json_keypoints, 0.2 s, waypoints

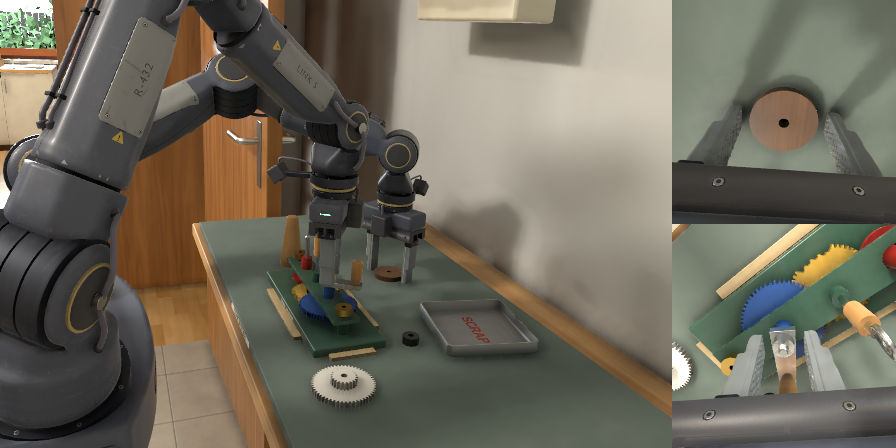R 442 -32 980, 0 0 -100, 57 82 0, 33. L 618 91 908, 0 0 -100, 38 -92 0, 70. Base. Camera 106 -772 1330, 40 86 -32, 91 -40 5
{"right": {"points": [442.0, -31.2, 1099.6, 426.4, -53.5, 979.7, 456.7, -9.6, 979.5]}, "left": {"points": [618.4, 91.0, 1027.7, 635.3, 49.6, 907.6, 600.7, 132.7, 907.8]}, "base": [0.0, 0.0, 0.000]}

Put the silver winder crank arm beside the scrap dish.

{"right": {"points": [441.5, -30.8, 1099.3, 425.8, -53.0, 979.4, 456.1, -9.2, 979.2]}, "left": {"points": [617.9, 90.5, 1035.7, 635.3, 49.6, 915.5, 600.7, 132.7, 915.9]}, "base": [0.6, 0.6, 0.000]}
